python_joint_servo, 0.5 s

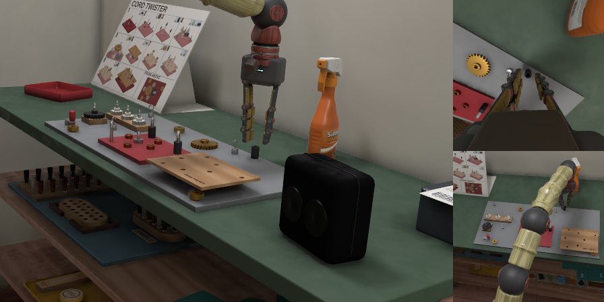R joints 4 49 11 47 0 73 -46, 825 -50 71, -1 0 -100, 68 -74 -1, 31. Torso joints 294. Base. Camera 68 -1362 435, 44 86 -26, 89 -44 7
arm.servo_j([0.064, 0.856, 0.197, 0.824, 0.002, 1.268, -0.809])
arm.gripper.move(0.031)
torso.move(0.294)
base.move(0.000, 0.000, 0.000)

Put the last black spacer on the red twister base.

arm.servo_j([0.062, 0.854, 0.201, 0.829, -0.001, 1.258, -0.805])
